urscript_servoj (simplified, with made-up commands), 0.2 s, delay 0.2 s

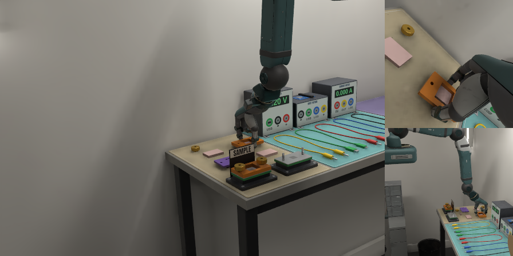R joints 5 88 86 -31 0, 587 -29 18, 0 0 -100, 100 -8 0, 31, tips 16 14 125, 15 75 125, 6 43 71. Torso joints 900. Camera -325 759 430, 80 -52 -29, -56 -82 -8
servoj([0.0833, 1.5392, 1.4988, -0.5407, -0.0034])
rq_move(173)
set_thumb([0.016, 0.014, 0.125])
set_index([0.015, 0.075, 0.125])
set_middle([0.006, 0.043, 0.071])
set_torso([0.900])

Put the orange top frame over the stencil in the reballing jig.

servoj([0.0824, 1.4828, 1.5608, -0.5463, -0.0026])
rq_move(215)
set_thumb([0.016, 0.028, 0.123])
set_index([0.016, 0.064, 0.123])
set_middle([0.006, 0.044, 0.067])
